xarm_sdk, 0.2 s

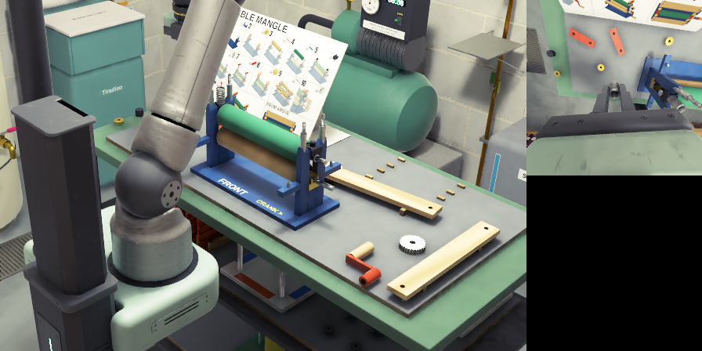R 444 377 214, 0 1 -100, 21 -98 -1, 19. Base. Camera -645 -963 904, 62 61 -50, 71 -70 2
arm.set_servo_cartesian([444.0, 377.2, 213.9, -179.7, -0.1, 11.9])
arm.set_gripper_position(145)
base.move(0.0, 0.0, 0.0)

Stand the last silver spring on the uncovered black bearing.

arm.set_servo_cartesian([452.8, 334.0, 250.9, -180.2, -0.1, 6.9])
arm.set_gripper_position(0)
base.move(0.0, -0.1, 0.0)
